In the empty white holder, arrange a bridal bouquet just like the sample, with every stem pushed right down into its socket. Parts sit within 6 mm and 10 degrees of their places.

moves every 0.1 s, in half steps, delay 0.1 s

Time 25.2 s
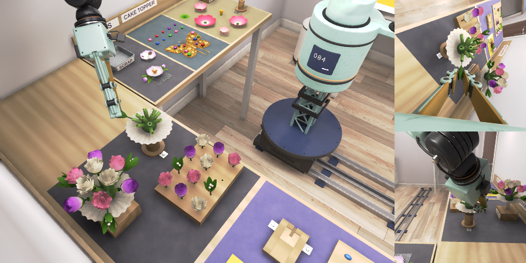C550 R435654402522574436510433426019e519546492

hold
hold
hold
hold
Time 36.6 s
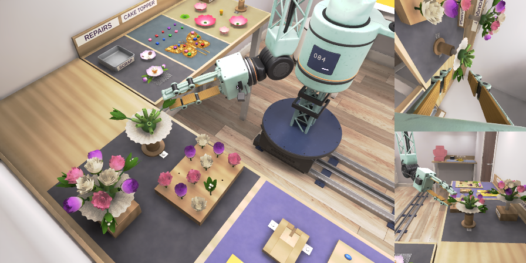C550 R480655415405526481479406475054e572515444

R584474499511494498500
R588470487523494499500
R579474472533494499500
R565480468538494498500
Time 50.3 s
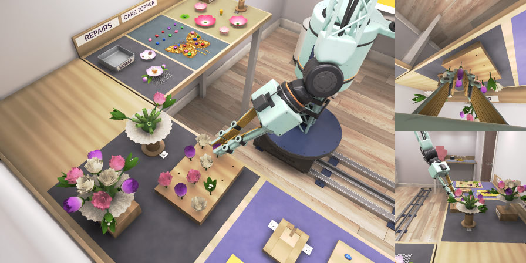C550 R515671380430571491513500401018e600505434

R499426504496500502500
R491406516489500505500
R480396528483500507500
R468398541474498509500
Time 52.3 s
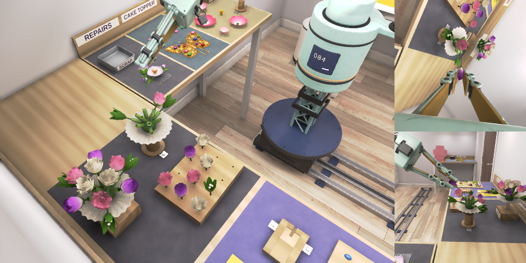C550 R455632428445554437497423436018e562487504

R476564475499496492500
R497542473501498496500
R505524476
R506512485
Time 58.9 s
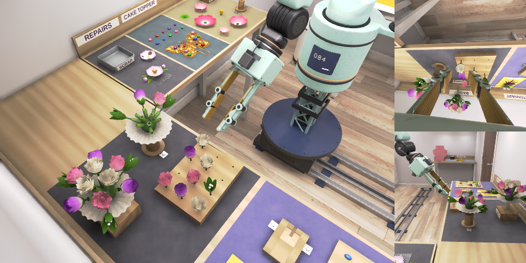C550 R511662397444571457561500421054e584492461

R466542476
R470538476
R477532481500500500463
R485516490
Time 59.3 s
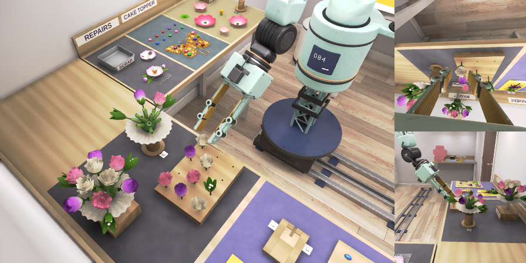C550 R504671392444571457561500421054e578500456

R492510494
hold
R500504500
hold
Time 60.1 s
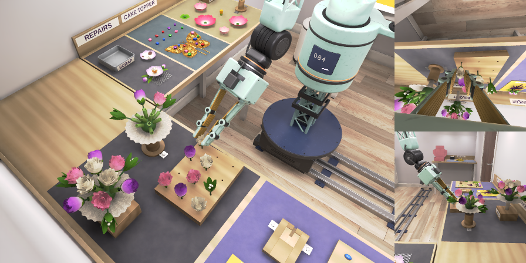C550 R503672391444571457561500421025e577501455

hold
hold
R501496498
R500484500
R500458500
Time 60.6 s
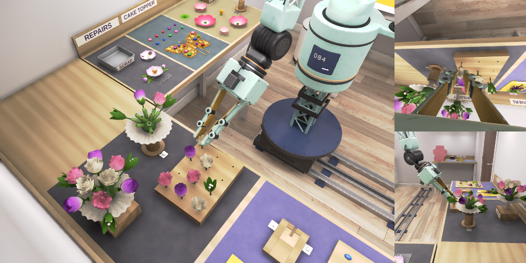C550 R502672390444571457561500421023e578500456

R500436503499500502500
R495416504498500506500
R485404504496500512500
R477396505497500518500
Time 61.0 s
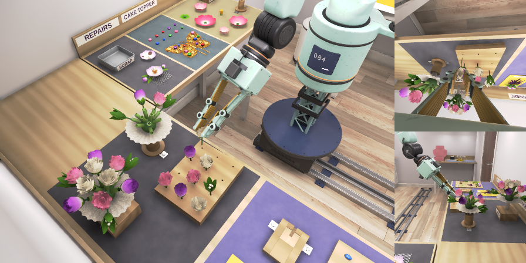C550 R502658391442569456561501421023e585490463

R470398508498500523500
R461402509500500524500
R453408508501502526500
R438418508501504526500
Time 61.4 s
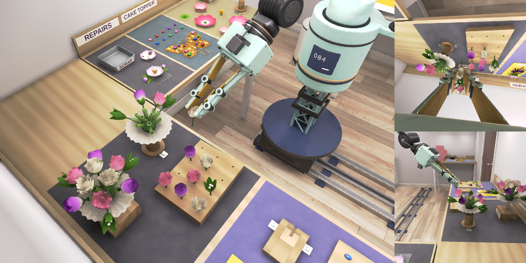C550 R495637393433560456561510421023e591482471

R427432509503506527500
R420464509504508522500
R423494509504508518500
R438524505503508510500
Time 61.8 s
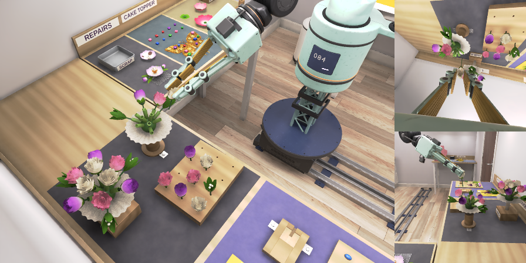C550 R478626395423550460555521420023e588483472

R459536503
R482530502500504503500
R492522501
hold
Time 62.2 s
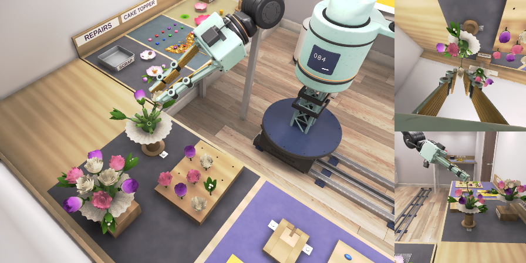C550 R473631395421548463553523418023e583489468

hold
hold
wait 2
R500502500
hold
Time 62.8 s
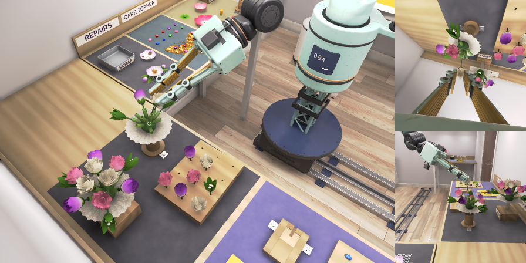C550 R473632395421548463553523418023e583489468

R500502500
hold
hold
R499504502500498500500
R496510502
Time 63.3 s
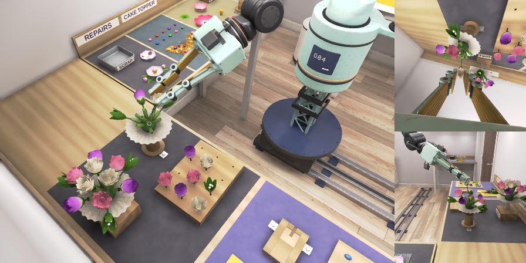C550 R473632395421548463553523418023e582489468

R493518503
R492526501
R489530502
R489528502
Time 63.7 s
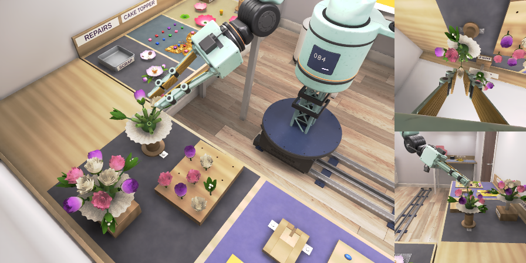C550 R471637396421548462553523419023e579492466

R492524501
R497516500
R498508499
R500504500
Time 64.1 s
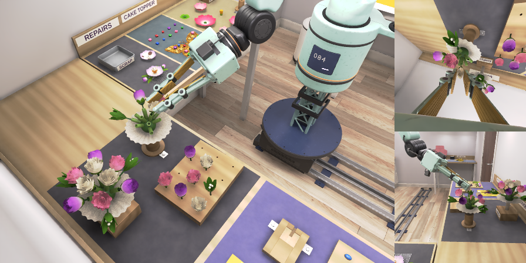C550 R470640396421548462553523419023e576495465

hold
hold
R500504500500500500500
R500500500
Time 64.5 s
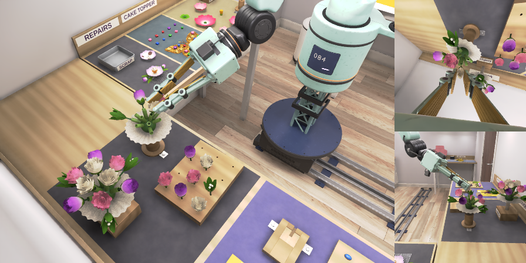C550 R470640396421548462553523419022e576495464

hold
hold
hold
hold
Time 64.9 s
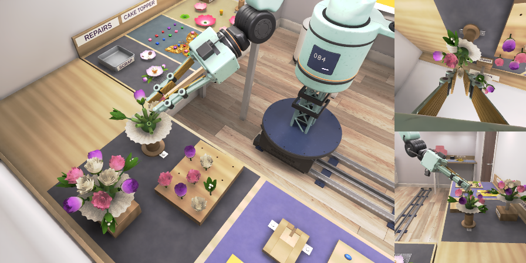C550 R470640396421548462553523419022e576495465

R500500500500500500537
hold
hold
hold
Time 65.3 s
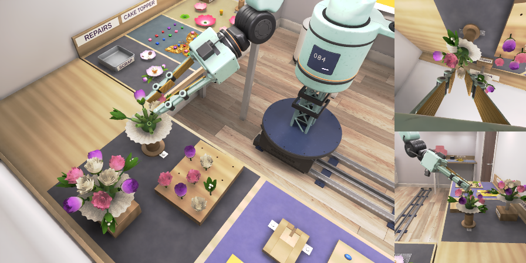C550 R470640396421548462553523419047e576495465

hold
hold
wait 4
R502500501
R511494505
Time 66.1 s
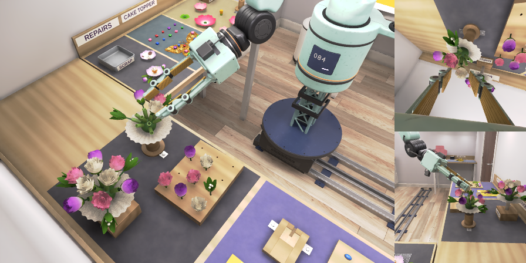C550 R470640396421548462553523419060e577495465

R526488511
R554474521
R577466526500502497493
R596472514499506494500
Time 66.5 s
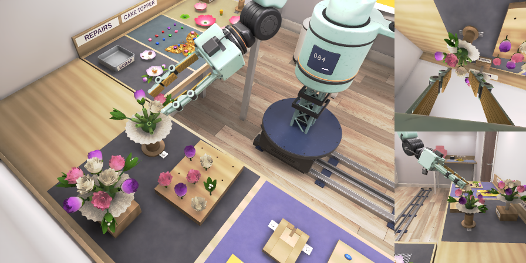C550 R477637399421548462553523419060e583489467

R604488495496512492500
R605510474494518491500
R604522461493522490500
R598532449493522490500
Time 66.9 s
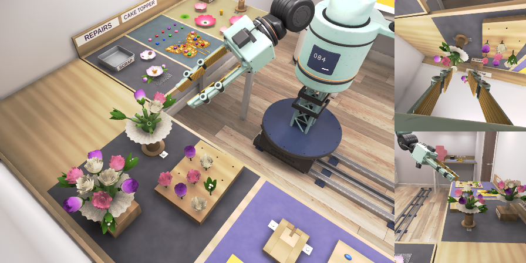C550 R498635397420550466547517413053e598485461

R592538443493524490500
R586546441493524490500
R581554438491524489500
R568560435490526490500
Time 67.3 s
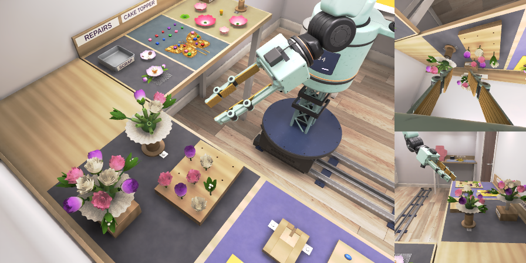C550 R517643386419554477533509406053e609491445

R555566433491526491500
R521574439493522493500
R489574453493518495500
R468558472495510497500
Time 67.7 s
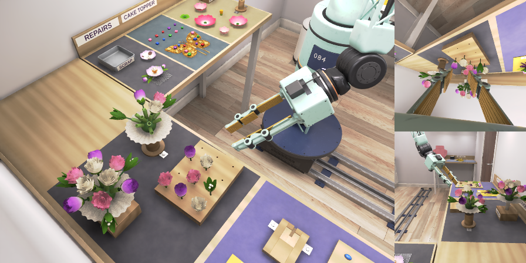C550 R525657373419557488516502401053e613504428

R470534486
R481510499
hold
hold
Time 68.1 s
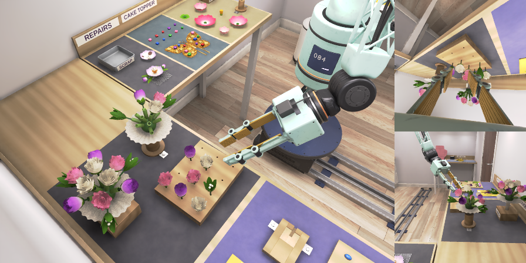C550 R520664370419558490512500401053e609509426

hold
R500500500500500500500
hold
R491506499
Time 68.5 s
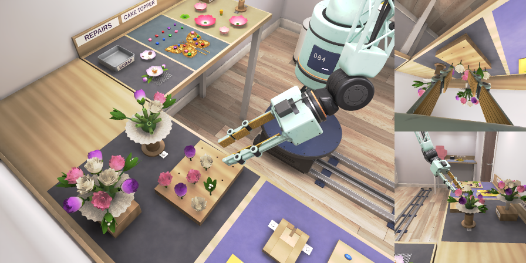C550 R520664370419557490513500401053e609509426

R473518496
R457530494
R449536493
R452534495
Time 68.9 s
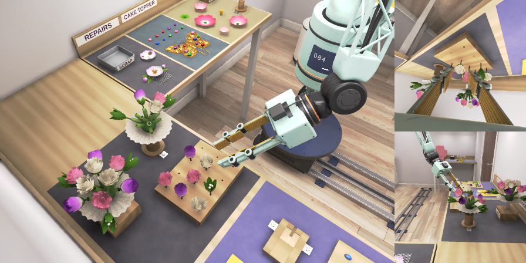C550 R513669369419558490512500401053e604514424

R459528495
R473520496499498502464
R484512498
R491506499
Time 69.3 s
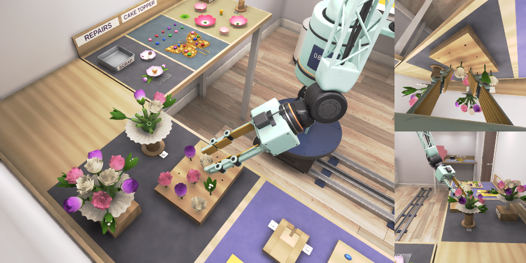C550 R506674369419557490512500401046e599519423

hold
hold
hold
hold
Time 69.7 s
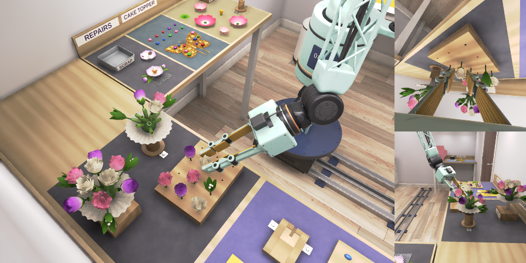C550 R506674369419557490513500401035e598519423

hold
hold
hold
hold
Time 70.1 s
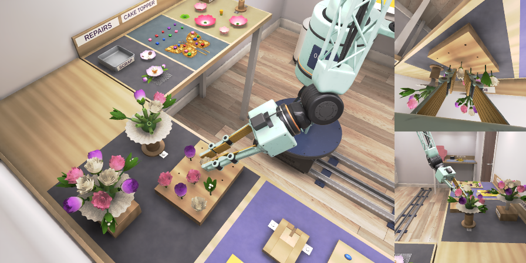C550 R506674369419557489513500401024e598519423

hold
R500492500
R500478500
R499452502
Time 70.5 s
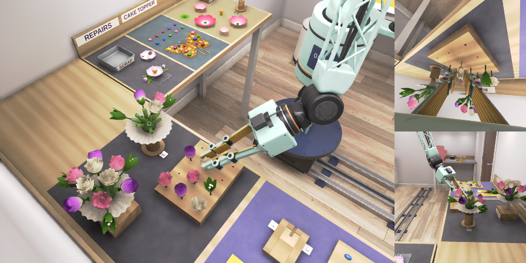C550 R506673368419557489513500401023e599518423

R498430503498502499500
R488410514496504499500
R478400524490506500500
R466396534488508499500
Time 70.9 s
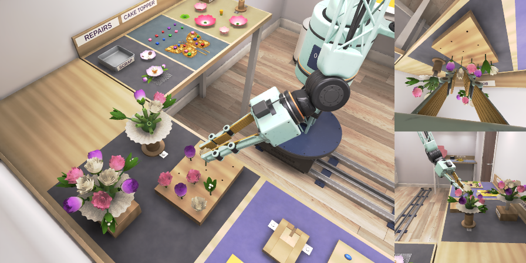C550 R505658370418557489511498401023e601505433

R459400540487508498500
R454406544488510496500
R450408546485512497500
R446410548485512497500
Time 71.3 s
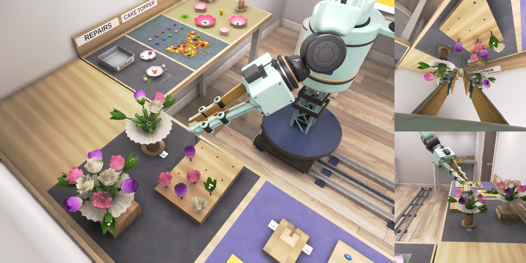C550 R496637379419558489505488401023e601491449

R443416553485512497500
R439424555487512498500
R434432558487514498500
R426446563487514498500
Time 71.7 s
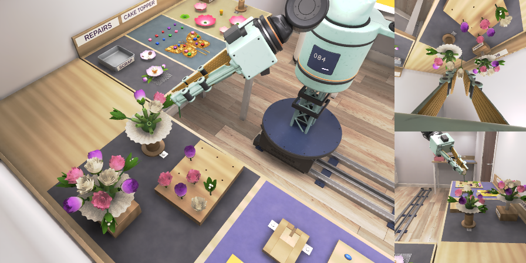C550 R484620389420559489497477403023e599482463

R421460566487514498500
R416490566491514496500
R417522561493514495500
R428554542496510495500
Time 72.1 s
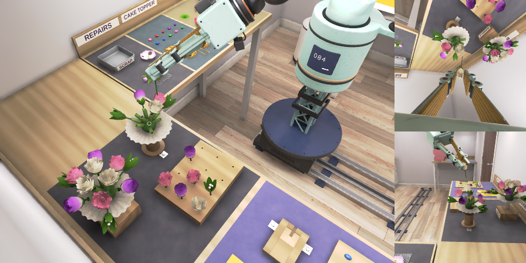C550 R468615403421561492486470406023e591482471

R449574523499506494500
R473572503502502494500
R490560493503502495500
R501538491
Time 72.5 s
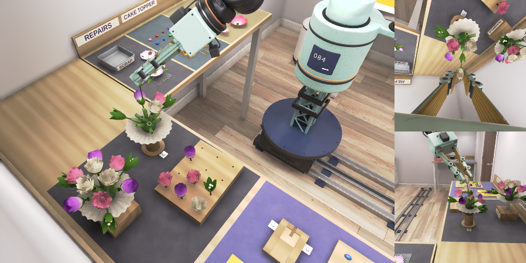C550 R458629407424565496480471406023e582490467

R502522494
R501508496500498500500
hold
hold
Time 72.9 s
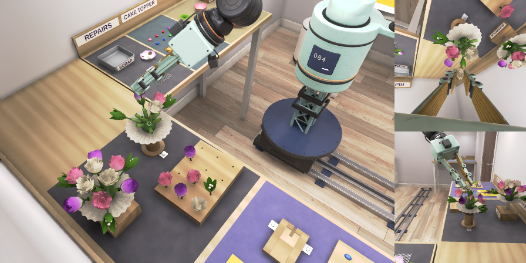C550 R458632406424565496481471406023e581491466

hold
R500504500
R501508498
R503518495
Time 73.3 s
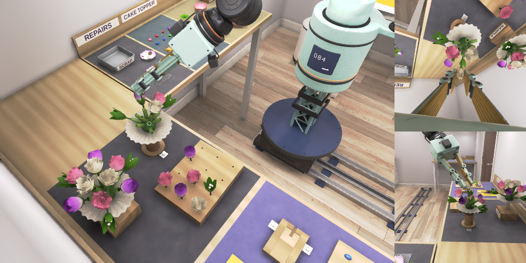C550 R458633406425566495481471406023e581492466

R504526491
R503532490
R503532490
R503522492
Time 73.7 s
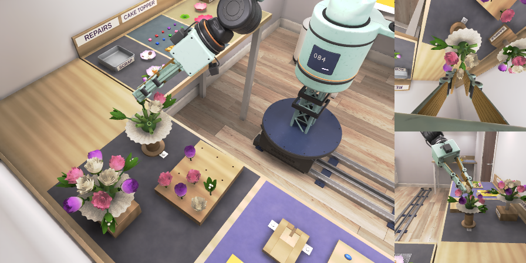C550 R459640404424565496481471406023e579495462

R503514495
R501508498500500497500
hold
hold
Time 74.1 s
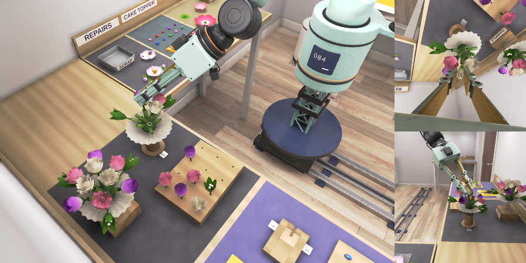C550 R459640403425566496480471406023e578496461

hold
hold
hold
R500500500500500500500
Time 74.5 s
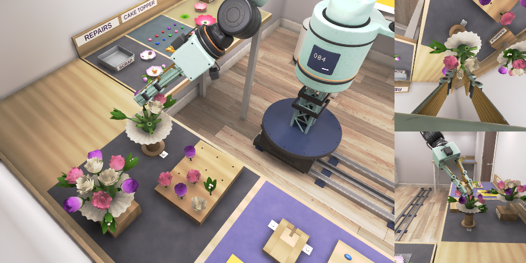C550 R459640403425566495480471406023e578496461

hold
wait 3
R500500500500500500538
hold
hold
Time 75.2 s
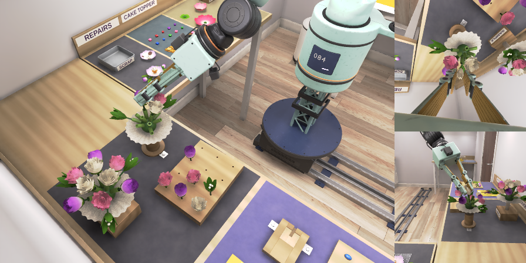C550 R459640403425566495480471406023e578496461

hold
hold
hold
hold
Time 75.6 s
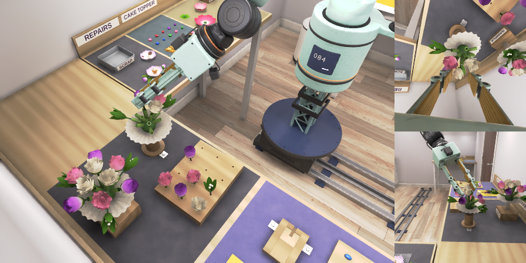C550 R459640403425566495480471406061e578496461

hold
hold
hold
R512492501
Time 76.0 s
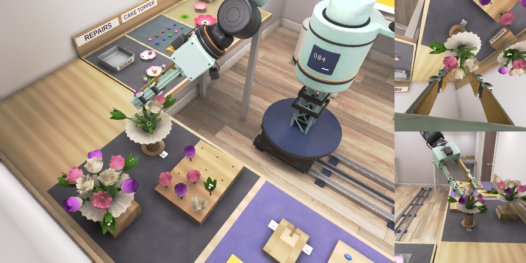C550 R459640403425566495480471406061e578496461

R529480501
R555460502502496501500
R576452500504492501481
R593464493510482500500
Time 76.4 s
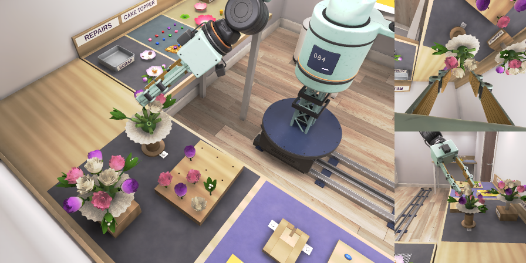C550 R467635403424565494483471406061e586489464

R603486480514474500500
R603512473517468500500
R599528468518466498500
R592542465520464497500
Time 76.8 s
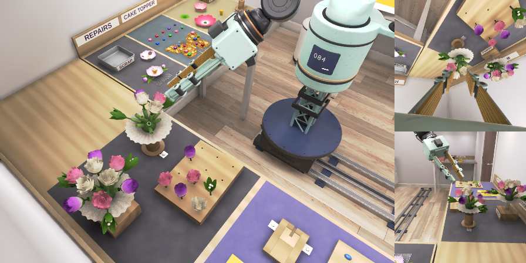C550 R488633399425565486501480402042e597483465

R587552461520464497500
R579564458520464497500
R567574454518464498500
R538584453515470496500
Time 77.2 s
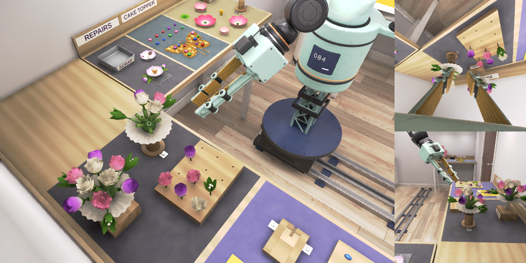C550 R505644391430568477526494404042e599486458

R510586455511480495500
R486570468505488496500
R480544481
R486518495
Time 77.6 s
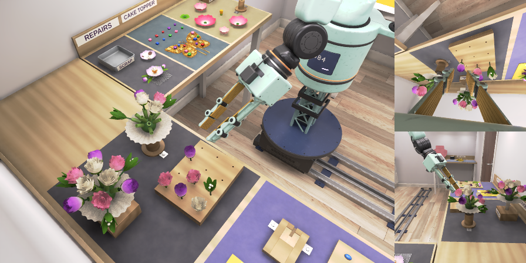C550 R506659383434570474537501407042e593495449

hold
hold
hold
R485516494
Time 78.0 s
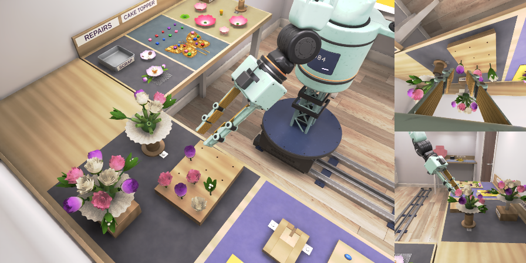C550 R505660383434570473538500408042e592496449

R471530489
R458544483
R461542482500500500500
R466536486
